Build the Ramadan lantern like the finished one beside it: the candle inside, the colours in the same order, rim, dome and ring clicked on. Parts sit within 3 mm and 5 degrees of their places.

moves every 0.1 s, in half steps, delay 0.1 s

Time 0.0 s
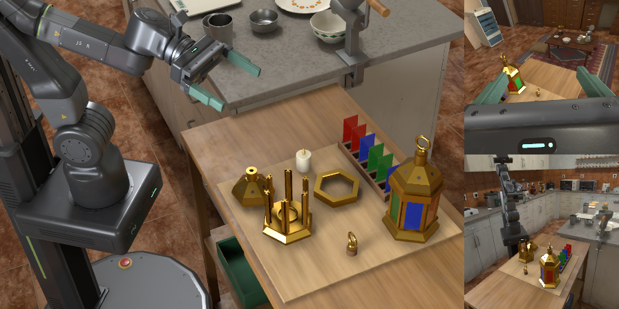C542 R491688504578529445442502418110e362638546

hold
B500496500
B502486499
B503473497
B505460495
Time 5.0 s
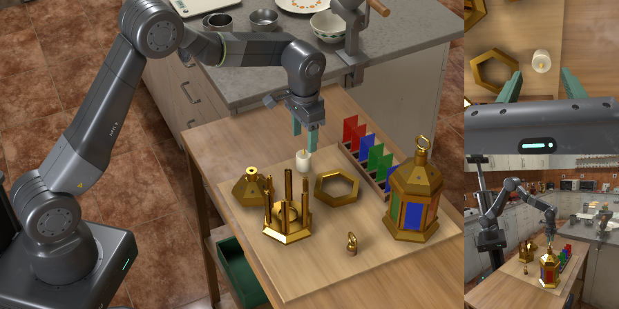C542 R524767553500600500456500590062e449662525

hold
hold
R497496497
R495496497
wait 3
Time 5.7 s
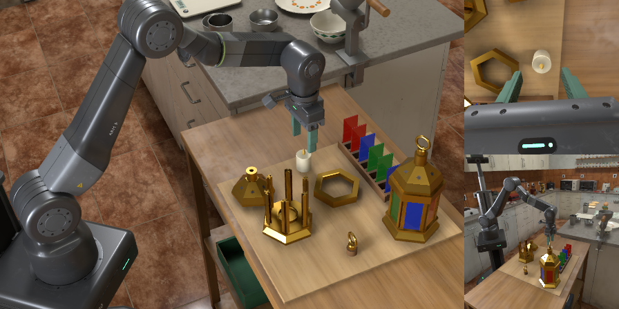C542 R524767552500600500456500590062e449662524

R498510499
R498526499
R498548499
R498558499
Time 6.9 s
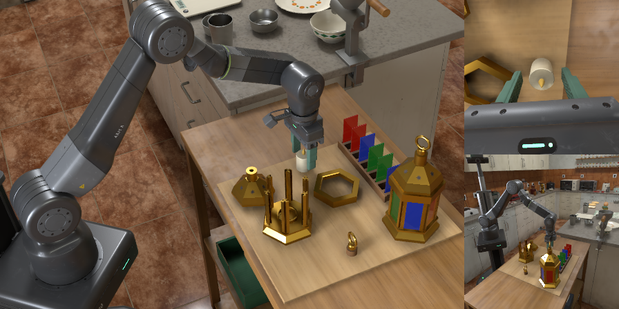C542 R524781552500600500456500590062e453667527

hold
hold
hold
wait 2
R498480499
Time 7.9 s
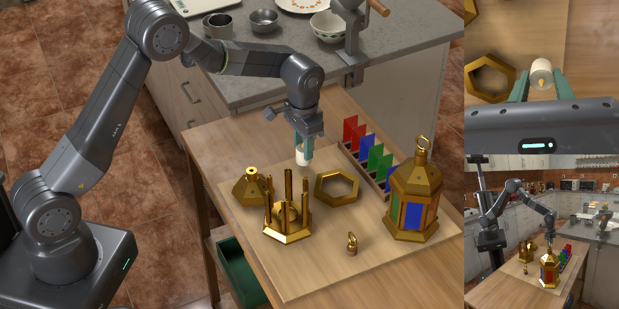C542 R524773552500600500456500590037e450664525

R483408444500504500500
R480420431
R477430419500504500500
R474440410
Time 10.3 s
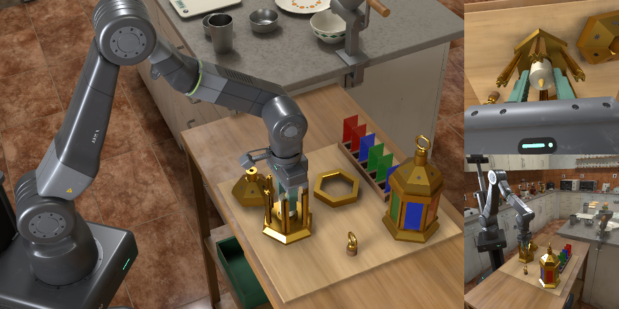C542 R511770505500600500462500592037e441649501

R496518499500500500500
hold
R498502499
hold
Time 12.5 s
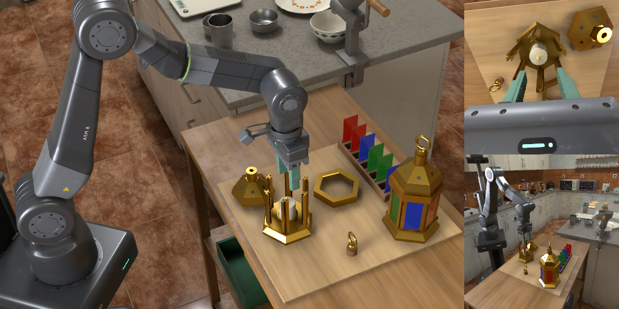C542 R513752509502600501462500593048e433644500

R555488591506500484500
R556496593506500484500
R555500591508500483500
R555504591508500483500
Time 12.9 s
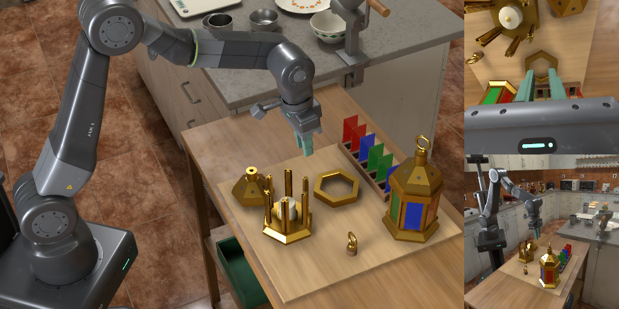C542 R523748525512599505462500593022e436647507

R555506589508500483500
R555508589507500481500
R557512588507500481500
R556518587508500483500
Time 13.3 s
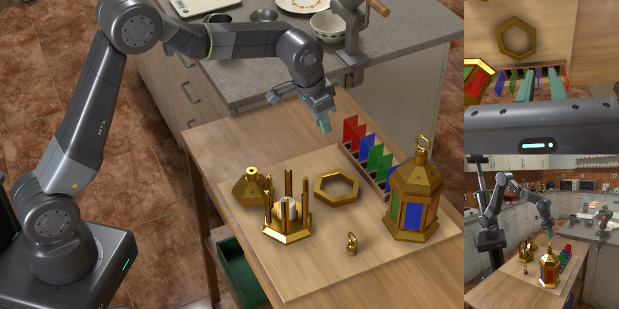C542 R537749547525596510462500593022e442654516

R555524581506500484500
R550528572506500484500
R538528548505498488500
R523524525504498493500
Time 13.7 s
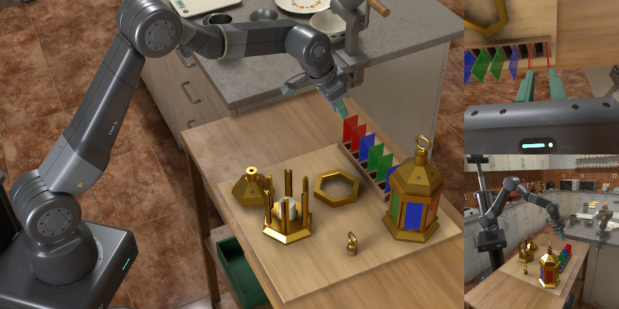C542 R549755565536592514462500593022e449663525

R510512508503500495500
hold
hold
hold
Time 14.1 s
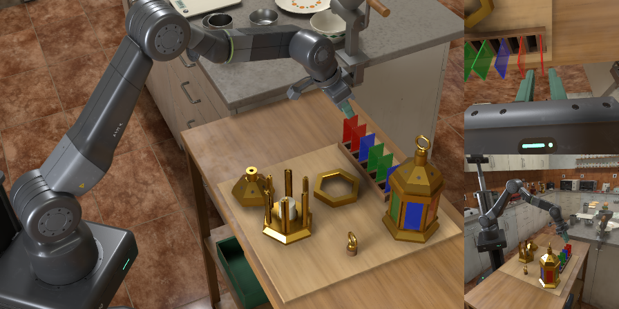C542 R552758568539591516462500592022e451666528

R504514501
R512530505
R515538509
R512534507
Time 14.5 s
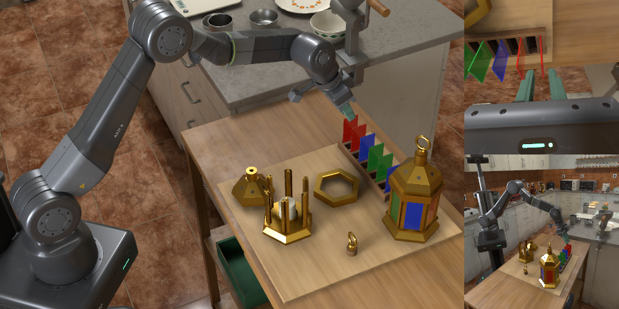C542 R554762569539591516462500592022e453668529

R507518502
hold
R498496499
R498498499500500500478
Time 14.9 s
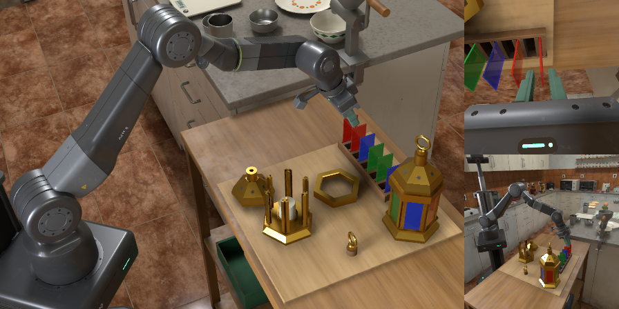C542 R556767570539591516462500592022e456672530

R498498501
hold
hold
hold
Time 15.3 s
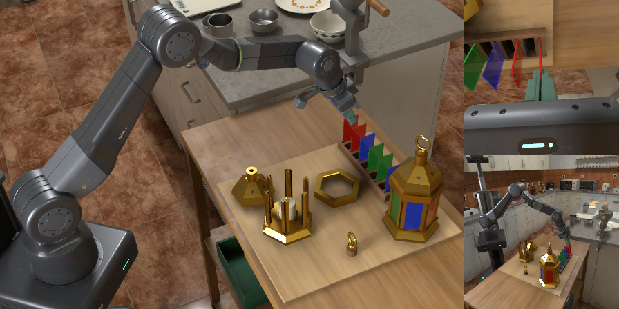C542 R556767570539591516462500592002e456672530

hold
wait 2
R498482499
R497462497
R492434492
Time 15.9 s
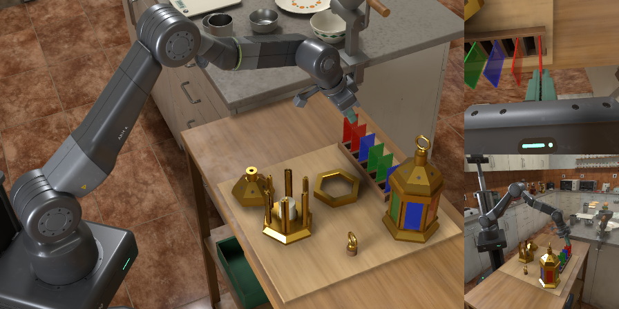C542 R556764570539591516462500592002e456672530

R486414485
R471408468
R456418452
R444430438
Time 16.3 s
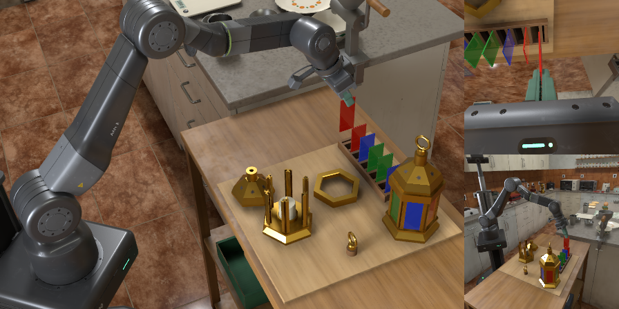C542 R552747565539591516462500592002e449663525

R438442432
R435452428
R435458426
R432464423
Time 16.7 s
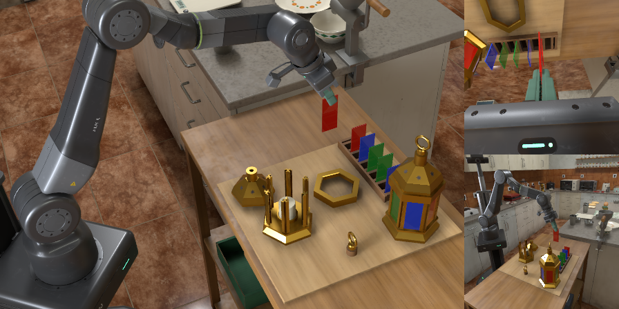C542 R539735551539591516462500592002e436649514

R431470421
R429476421
R429480420
R429486420
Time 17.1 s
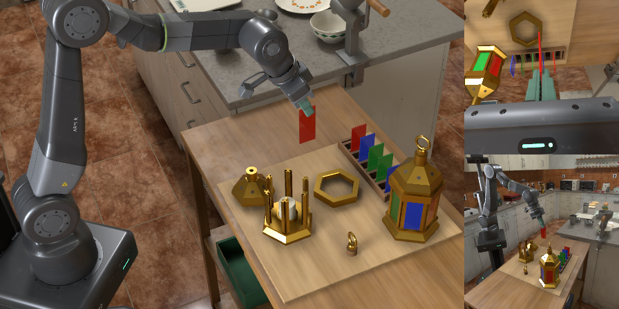C542 R524730534539591516462500592002e421640503

R431492421
R438504432
R450514445
R473522468
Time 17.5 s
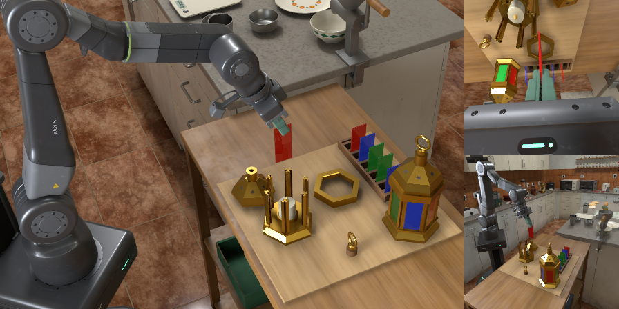C542 R510729518539591516462500592002e407635494

R491522488
hold
R500502500
hold
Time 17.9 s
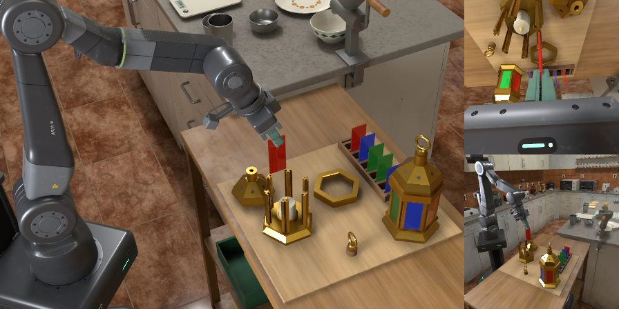C542 R508733516539591516462500592002e406634492

hold
hold
hold
R500500500
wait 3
R499500498
R499502496
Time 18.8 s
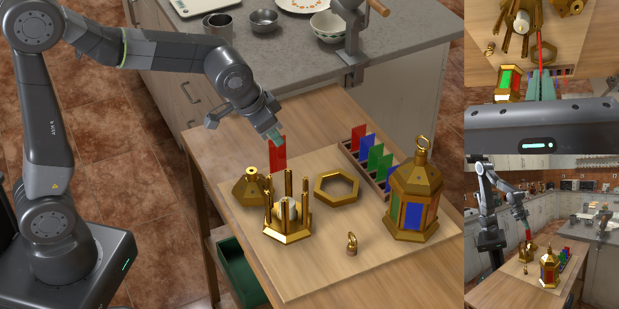C542 R508733516539591516462500592002e406634493

R497504497
R498508499
R498510499
R498510499
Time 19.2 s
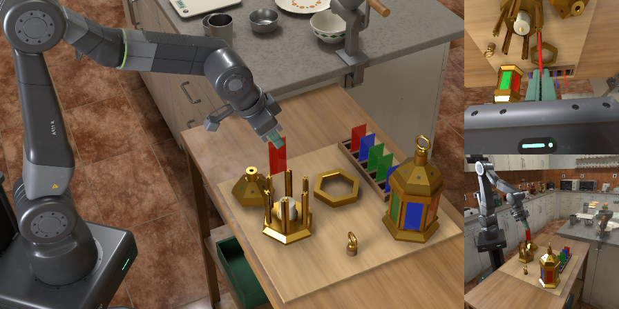C542 R508734515539591516462500592002e406634493

R499506498
hold
hold
hold
R498512499
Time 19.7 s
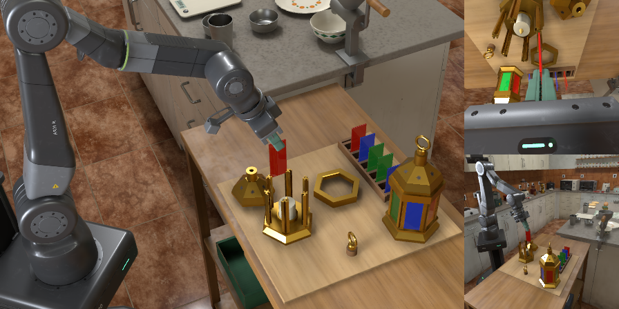C542 R508736515539591516462500592002e407635493

R498530499
R498556499
R498574501
R498580501
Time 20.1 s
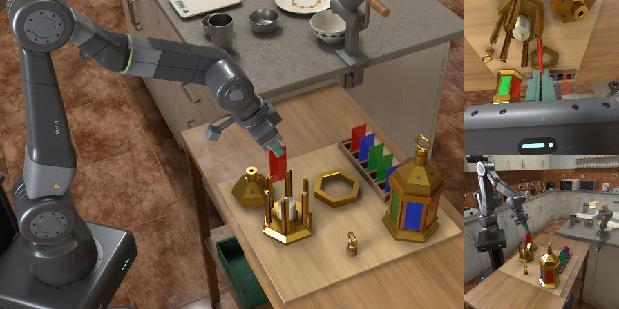C542 R508742515539591516462500592002e411636494

R498572499
R498552499
R499530498
R498512499
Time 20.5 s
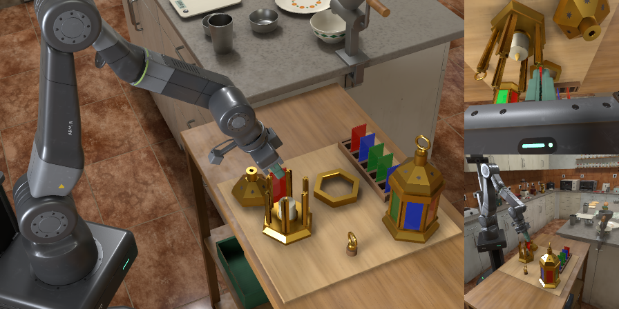C542 R508758515539591516462500592002e420639498

hold
hold
hold
R498500499501500502520
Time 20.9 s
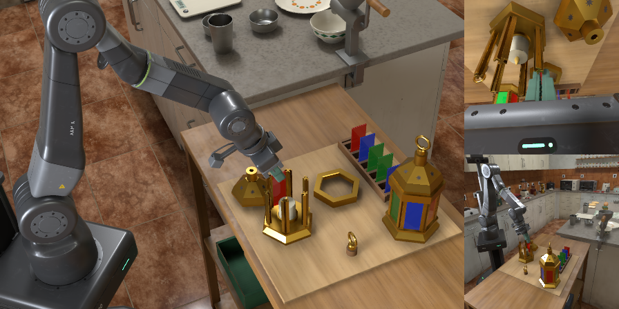C542 R508759515539591516462500592002e421639499

hold
hold
hold
hold
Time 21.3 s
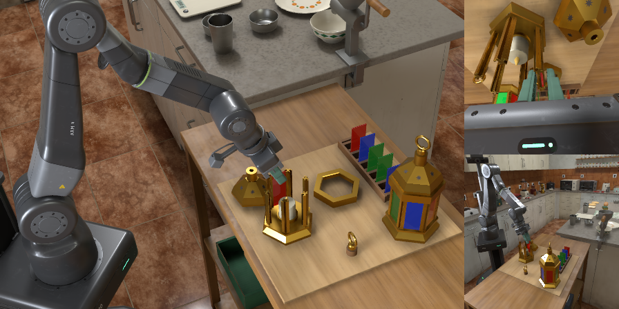C542 R508759515538591516462500592022e421639499

hold
hold
hold
R499484498
R502466501
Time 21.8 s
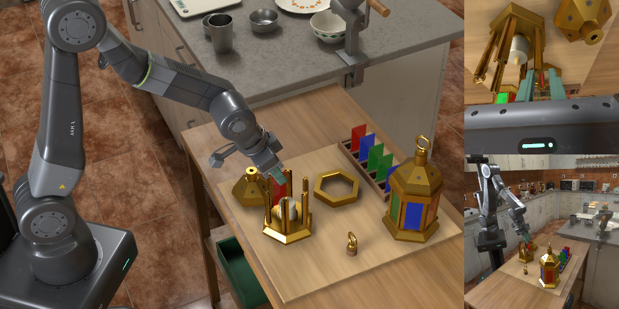C542 R508759515538591516462500592022e421639499

R517448516
R534444534
R553460552
R569482566
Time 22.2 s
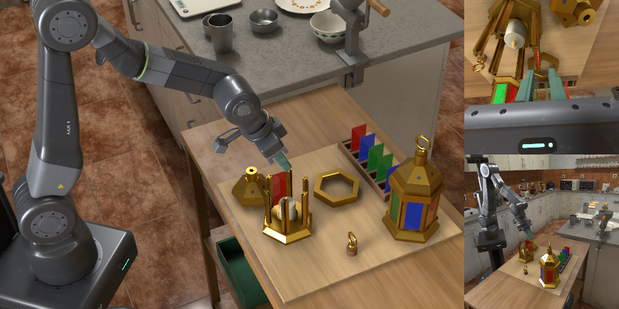C542 R512750519538591516462500592022e418638498

R577496573
R577502573499500498500
R577506571
R575508571
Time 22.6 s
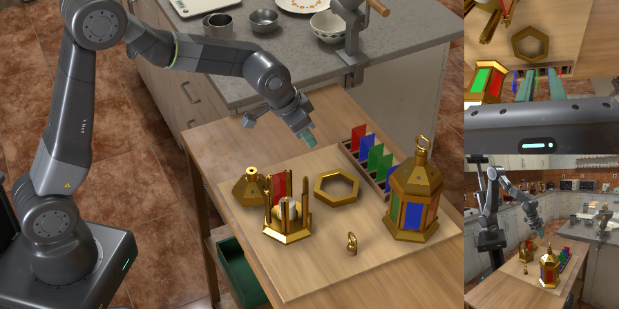C542 R528748534538591516462500593022e430644506

R575512571
R574518569
R573526563
R565530557
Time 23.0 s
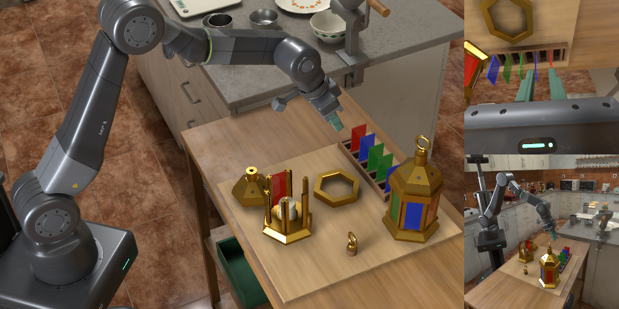C542 R545751550538591515462500593022e444655516

R546528540
R526524520
R510512506
hold
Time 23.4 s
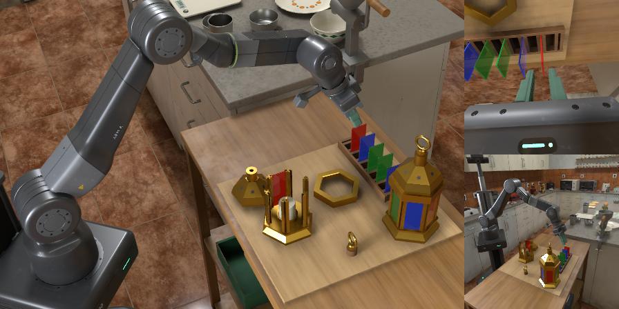C542 R556758559538591515462500593022e453666523

hold
hold
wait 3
R495496497
hold
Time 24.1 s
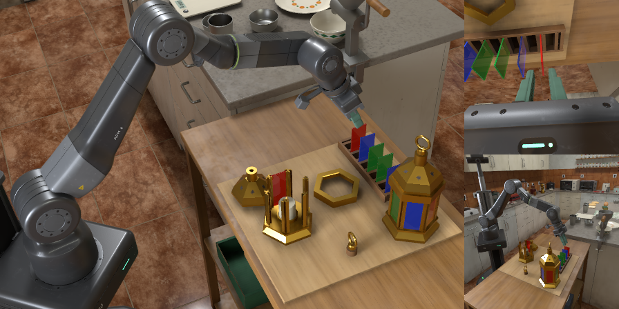C542 R556758559539591516462500593022e454666523

hold
hold
R505514503
R512530507
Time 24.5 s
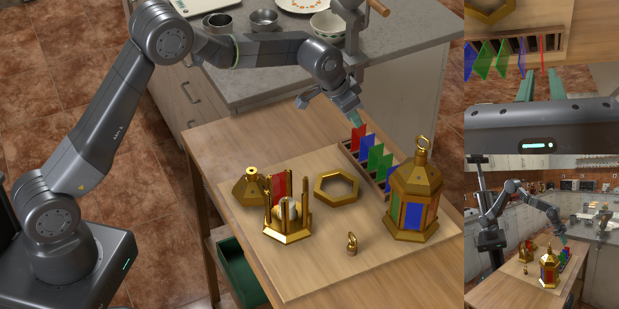C542 R556758559539591516462500593022e453666523

R515538509
R512534505
R507520502
hold
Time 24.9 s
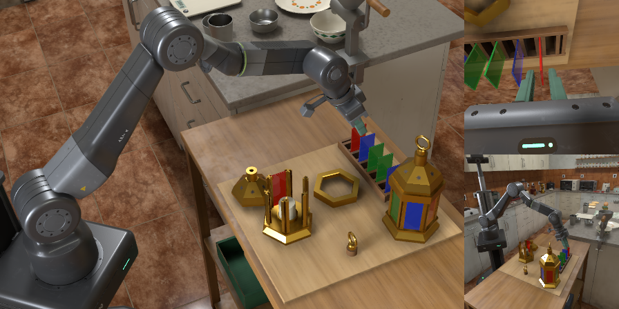C542 R559766561538591516462500593022e458671525

hold
R496496499501500498478
hold
R498498499500500500500
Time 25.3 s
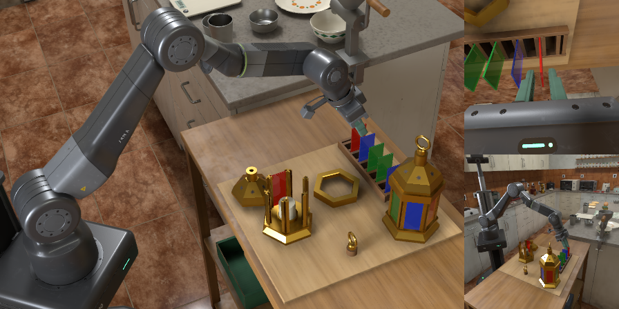C542 R559767561539591516462500593022e458671526

hold
hold
R498498499
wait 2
R498480499
R497460497
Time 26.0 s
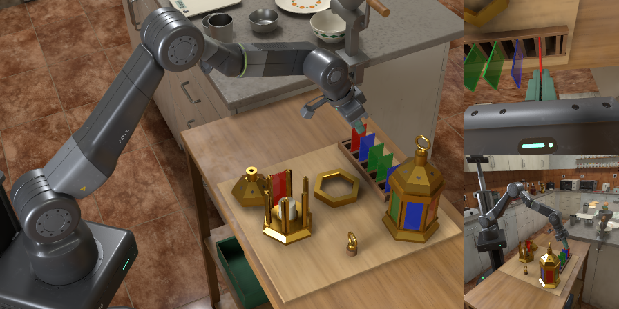C542 R559767561539591516462500593002e458671526

R494430491
R484410479
R470404458
R457416441
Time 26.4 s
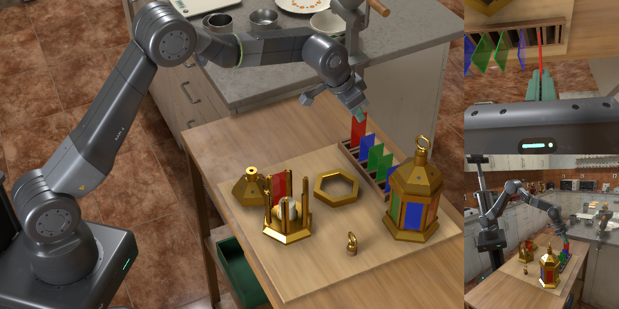C542 R558753559539591516462500593002e453665522

R449430427
R445442419
R442454414
R440460413
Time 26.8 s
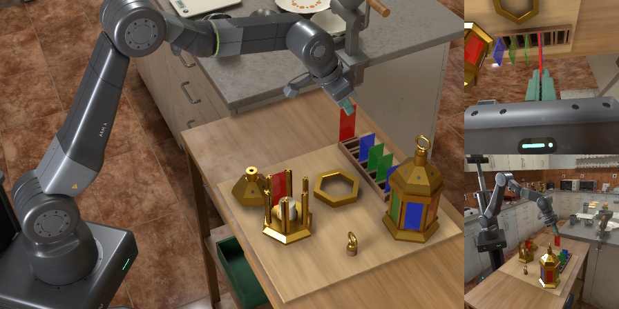C542 R548738544539590516462500592002e441652512

R437466411
R437470409
R438476407
R438482407
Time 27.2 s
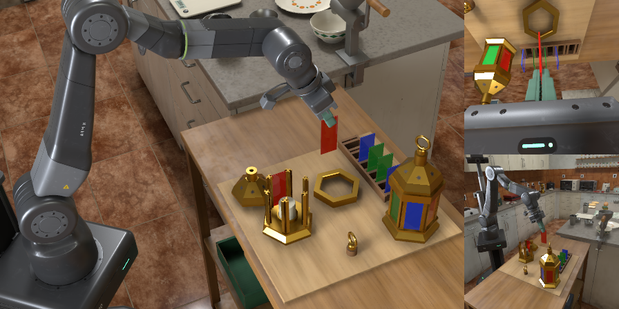C542 R535731525539590516462500593002e428642501

R436488407
R437492409
R443504418
R453516434
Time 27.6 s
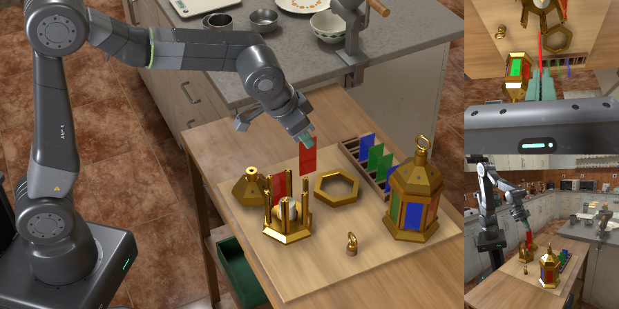C542 R522728505539590516462500592002e415636492

R473522460
R490522486
R498516499
hold
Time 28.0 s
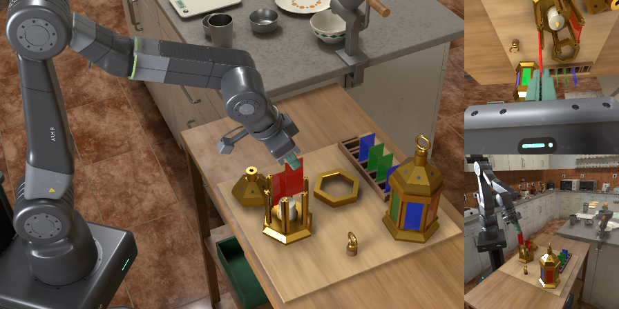C542 R516732496539591516462500593002e411635489

hold
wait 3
R500500500
hold
R500498500
